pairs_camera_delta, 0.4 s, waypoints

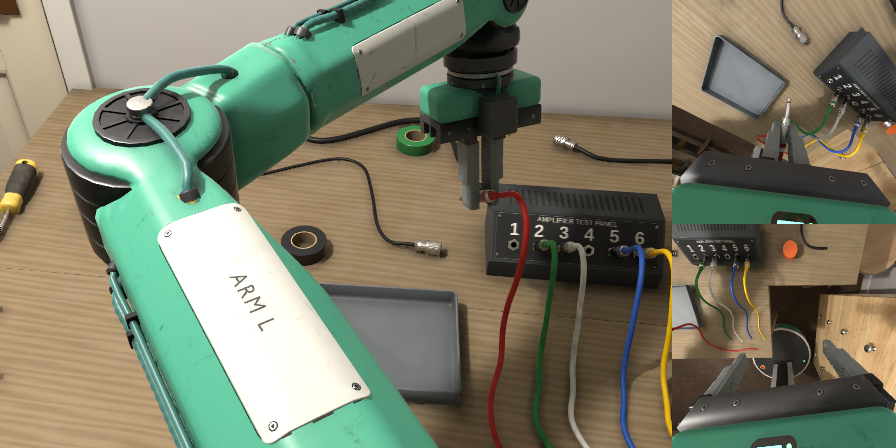R 437 -27 566, 2 77 64, 100 -3 1, 110. L 151 -31 751, 9 90 43, 94 -22 25, 12. Camera 638, -2 -76 -65

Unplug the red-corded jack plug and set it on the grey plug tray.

R: position x=+0 y=+0 z=+0 rotation rx=+0.1 ry=+0.0 rz=+0.0 | L: position x=-43 y=+13 z=-18 rotation rx=+4.5 ry=-17.9 rz=-11.1 grip=-12
